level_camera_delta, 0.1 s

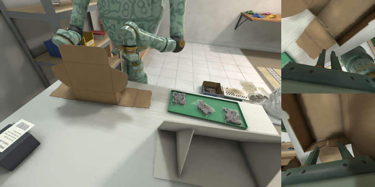R -329 407 571, 0 100 1, -15 1 -99, 60. L -55 385 599, -3 99 -13, -44 10 89, 18. Base. Camera 1297, 1 66 75, 100 -1 0

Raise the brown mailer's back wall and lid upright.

R500506502500500500501 L545510479503470502500
